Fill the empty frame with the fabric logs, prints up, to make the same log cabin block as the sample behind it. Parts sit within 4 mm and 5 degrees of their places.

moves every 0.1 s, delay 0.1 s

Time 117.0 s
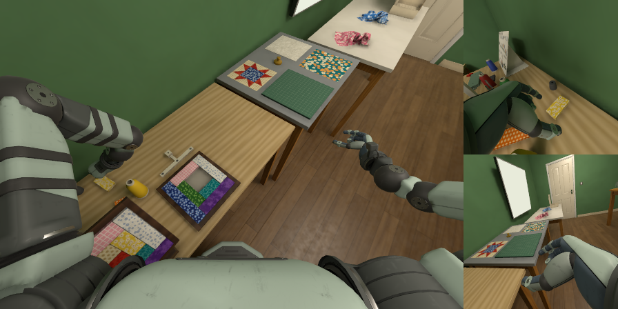C558 R596624346443547568576500565033t513507605i513571606m505536562r492534555e622551258 L381649329466584542573496568040t513497604i513425605m506463562r491466555e418550302 E500558

L470520492498483501500
L480533495498485501500
L490543497499488501500
L496540498500494501500
L499529499
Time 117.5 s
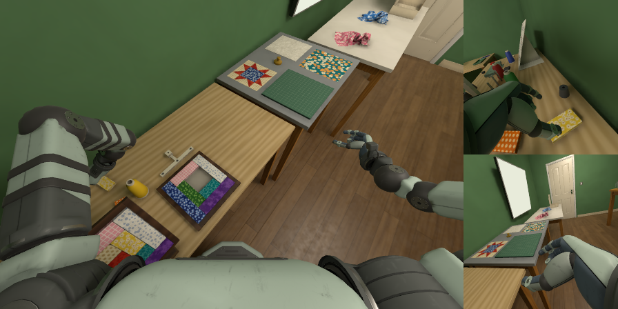C558 R596624346443547568576500565033t513507605i513571606m505536562r492534555e623551258 L367663325453584527550500587040t513497604i513425605m506463562r491466555e417569305 E500558

L500515499
L500504499
hold
hold
hold
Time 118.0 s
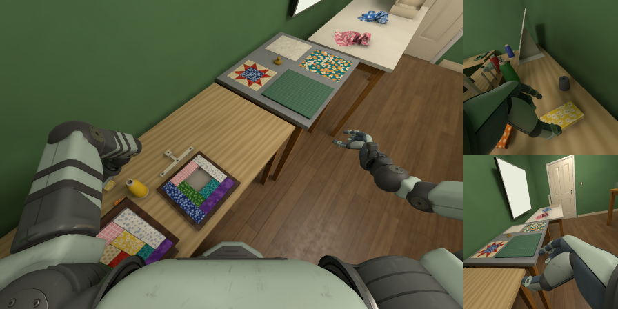C558 R596624346443547568576500565033t513507605i513571606m505536562r492534555e622551259 L366671325452584527549500587040t513497604i513425605m506463562r491466555e419578305 E500558

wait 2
L494512503
L489524508
L489527508
L490523505t500498500i500504500
L494516502t500494500i500507500
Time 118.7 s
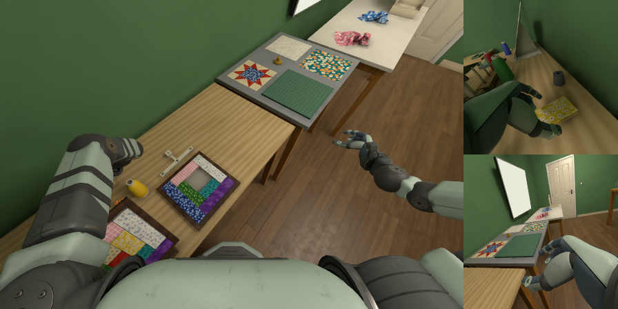C558 R596624346443547568576500565033t513507605i513571606m505536562r492534555e622551258 L363679328452584527549500587040t513497604i513425605m506463562r491466555e422589304 E500558

L497509501t500491500i500510500
Lt500489500i500506500
Li500505500
Lt500502500i500501500
Lt501496500i501508500
